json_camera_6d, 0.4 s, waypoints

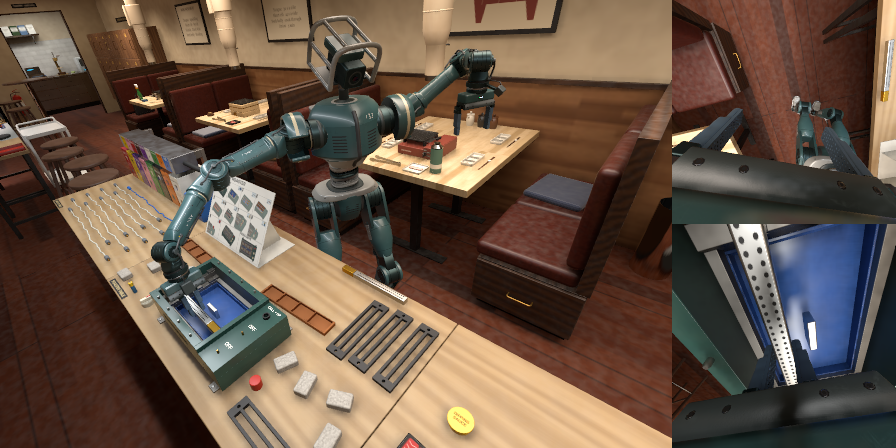R -434 264 1033, 24 88 40, 69 -45 57, 23. L 467 -329 1143, 9 84 54, -94 25 -22, 110. Base. Camera 814, -9 -84 -54
{"right": {"position": [-0.434, 0.264, 1.033], "rotation": [-0.685, -0.137, 0.715, 0.686, -0.450, 0.571], "gripper": 0.023}, "left": {"position": [0.467, -0.329, 1.143], "rotation": [0.321, 0.486, -0.813, -0.942, 0.248, -0.224], "gripper": 0.110}, "base": [0.000, 0.000, 0.000]}

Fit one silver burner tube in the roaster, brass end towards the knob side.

{"right": {"position": [-0.432, 0.277, 1.042], "rotation": [-0.685, -0.137, 0.715, 0.687, -0.449, 0.572], "gripper": 0.015}, "left": {"position": [0.468, -0.330, 1.144], "rotation": [0.321, 0.485, -0.813, -0.942, 0.248, -0.224], "gripper": 0.110}, "base": [0.000, 0.000, 0.000]}
